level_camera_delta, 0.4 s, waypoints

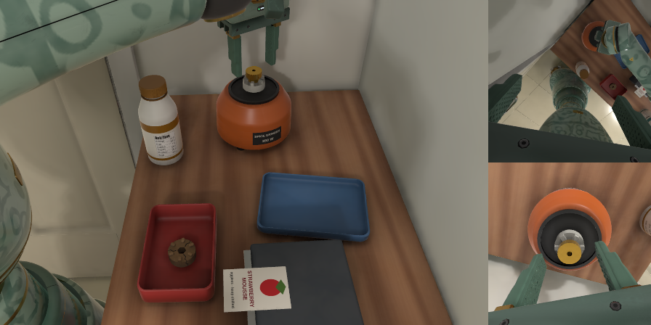R 11 384 650, 0 100 -1, -84 0 -54, 60. L -129 -82 717, 6 100 4, 54 0 -84, 110. Camera 1339, -1 69 72, 100 1 0

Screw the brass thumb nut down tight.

R504462444500500500500 L500500500
